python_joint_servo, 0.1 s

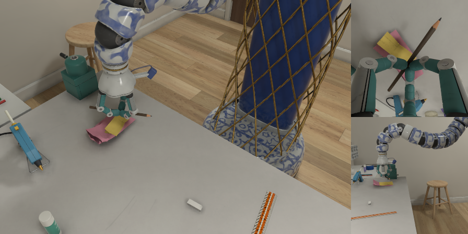R joints 20 12 -28 19 -52 -38 -40, 777 -108 75, 2 -5 -100, 84 54 -1, 4, tips 0 -13 132, 7 5 133, -7 5 133. Torso joints 586. Camera 1129 370 618, -56 -46 -69, -64 77 1
arm.servo_j([0.342, 0.207, -0.491, 0.327, -0.910, -0.667, -0.690])
arm.gripper.move(0.004)
arm.move_thumb(0.000, -0.013, 0.132)
arm.move_index(0.007, 0.005, 0.133)
arm.move_middle(-0.007, 0.005, 0.133)
torso.move(0.586)

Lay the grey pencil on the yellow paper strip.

arm.servo_j([0.370, 0.192, -0.493, 0.324, -0.958, -0.645, -0.541])
arm.gripper.move(0.000)
arm.move_thumb(0.000, -0.010, 0.131)
arm.move_index(0.004, 0.002, 0.130)
arm.move_middle(-0.003, 0.001, 0.129)
torso.move(0.587)
